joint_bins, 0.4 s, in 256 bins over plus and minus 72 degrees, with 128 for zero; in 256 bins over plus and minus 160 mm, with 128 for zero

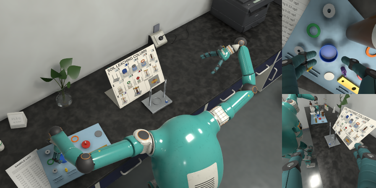R joints 46 85 25 83 137 -108 38, 417 -379 1145, 9 83 -55, 100 -8 4, 126, tips 0 -75 146, 12 74 147, -12 74 147. L joints 111 129 -107 97 -76 75 -59, 301 637 875, -1 1 -100, 69 -72 -2, 61, tips 0 39 138, 12 -39 139, -12 -39 139. Torso joints 398. Base. Camera -676 599 2467, 59 -28 -76, -40 -92 2

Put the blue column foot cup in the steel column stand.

128 128 128 128 128 128 128 255 128 128 128 128 128 128 128 128 128 127 125 119 126 131 119 125 124 128 128 128 128 128 128 128 128 128 128 128 128 128
